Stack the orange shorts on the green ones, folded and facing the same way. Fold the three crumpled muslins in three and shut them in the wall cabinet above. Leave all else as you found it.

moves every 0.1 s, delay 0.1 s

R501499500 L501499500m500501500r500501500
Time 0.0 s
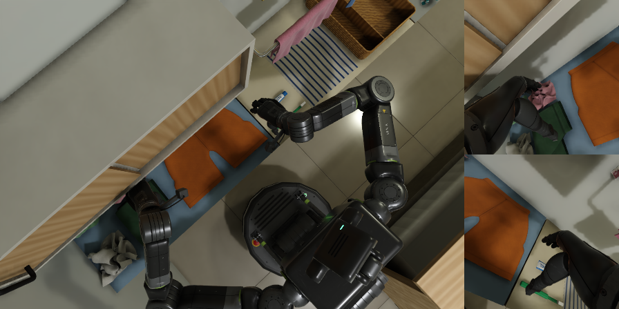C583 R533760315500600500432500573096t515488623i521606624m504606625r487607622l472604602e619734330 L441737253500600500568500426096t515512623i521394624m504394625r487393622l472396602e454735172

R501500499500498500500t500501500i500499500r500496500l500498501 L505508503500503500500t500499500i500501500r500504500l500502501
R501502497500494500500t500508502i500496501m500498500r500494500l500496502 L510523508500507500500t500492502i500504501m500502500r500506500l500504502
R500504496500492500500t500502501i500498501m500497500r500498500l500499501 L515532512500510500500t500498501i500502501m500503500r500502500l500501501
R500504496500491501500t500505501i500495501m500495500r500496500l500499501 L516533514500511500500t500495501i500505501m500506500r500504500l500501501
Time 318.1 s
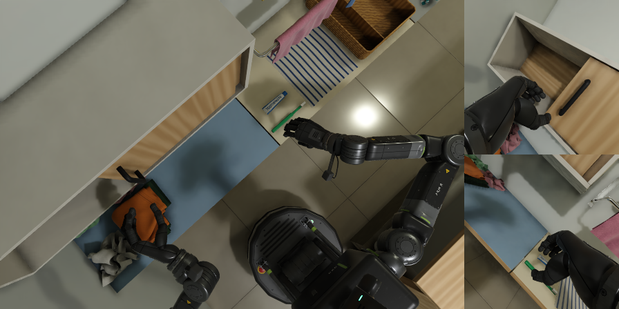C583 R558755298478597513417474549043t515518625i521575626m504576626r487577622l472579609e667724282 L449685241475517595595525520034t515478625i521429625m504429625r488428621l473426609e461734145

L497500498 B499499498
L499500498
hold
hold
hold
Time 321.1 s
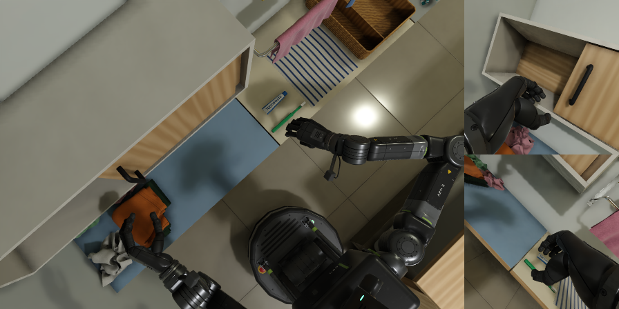C583 R559754299478597513417474549043t515518625i521575626m504576626r487577622l472579609e669724282 L447692236483532593591540503034t515478625i521429625m504429625r488428621l473426609e479763168

L494515486489507509500
L494516486489507508500
L494517487489507508500
L495517487490507508500
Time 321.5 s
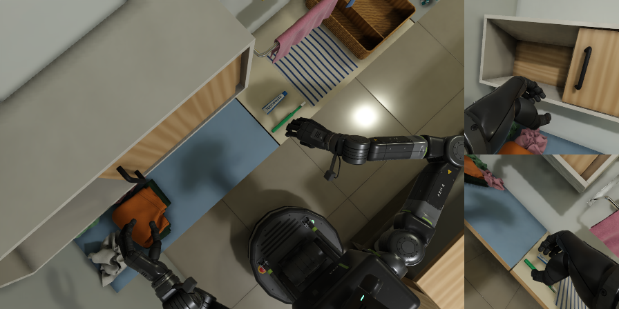C583 R559755299478597513417474549043t515518625i521575626m504576626r487577622l472579609e669724282 L445700230487545588585551486034t515478625i521429625m504429625r488428621l473426609e475765156

L495518487490507508500
L494518486489507509500
L494519486489507509500
L494519486490507508500
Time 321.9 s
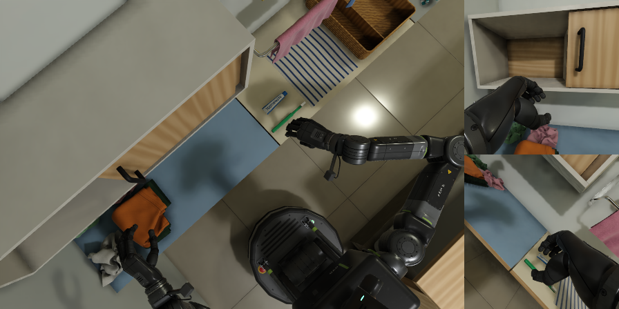C583 R559755298478597513417474549043t515518625i521575626m504576626r487577622l472579609e669724282 L442708225490557581576558469034t515478625i521429625m504429625r488428621l473426609e474766144

L494520487490507508500
L494520487489507508500
L494520486489506508500
L494521486489506509500
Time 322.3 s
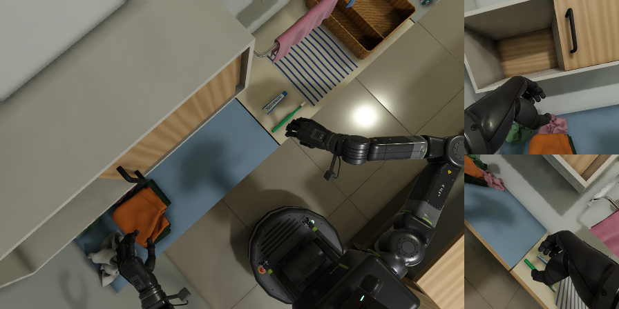C583 R559755298478597513417474549043t515518625i521575626m504576626r487577622l472579609e669724282 L439718219490568573564560453034t515478625i521429625m504429625r488428621l473426609e474766133

L494522486489507509500t500499500
L494522486489507508500
L494523485489507508500
L494524485489507508500
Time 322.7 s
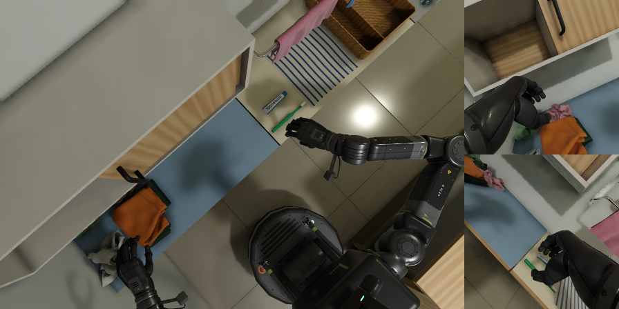C583 R559755298478597513417474549043t515518625i521575626m504576626r487577622l472579609e669724282 L436728213487577562551559437034t515478625i521429625m504429625r488428621l473426609e475766123

L493525485489507508500i500501500r500501500l499501500
L492526485489507508500
L493525486490506508500
L496516491494504505500
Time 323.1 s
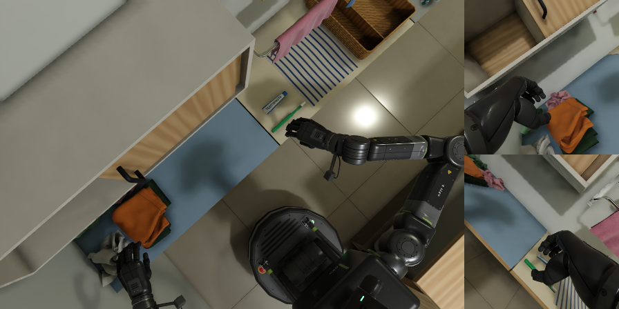C583 R559755298478597513417474549043t515518625i521575626m504576626r487577622l472579609e669724282 L433739207483585550537553424033t515477625i521430625m504429625r488429621l472427609e477765115

hold
hold
hold
hold
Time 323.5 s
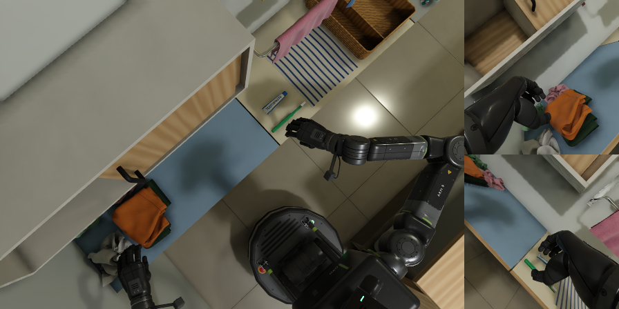C583 R559755298478597513417474549043t515518625i521575626m504576626r487577622l472579609e669724282 L432744204481587546532550420033t515477625i521430625m504429625r488429621l472427609e478765112

hold
L503499500
L503499501
hold
hold
